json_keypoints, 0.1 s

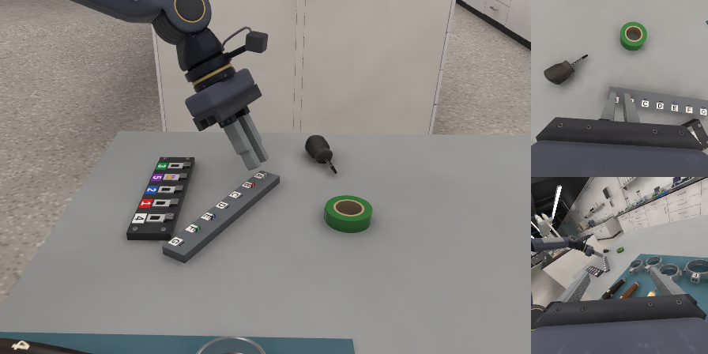R 385 -39 191, 47 86 -19, 79 -50 -36, 110. L 477 523 44, 50 -14 -86, -27 -96 0, 13. Camera 633 -112 383, -19 85 -49, 98 22 0
{"right": {"points": [329.4, -142.7, 213.4, 334.1, -6.3, 213.8, 436.4, -71.7, 167.2]}, "left": {"points": [417.6, 540.0, 146.6, 472.6, 506.9, 43.8, 481.6, 539.0, 43.7]}}

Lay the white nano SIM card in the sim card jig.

{"right": {"points": [329.5, -142.6, 213.2, 334.2, -6.3, 213.7, 436.6, -71.6, 167.2]}, "left": {"points": [430.3, 546.5, 139.5, 485.1, 510.4, 37.7, 495.7, 542.1, 37.6]}}
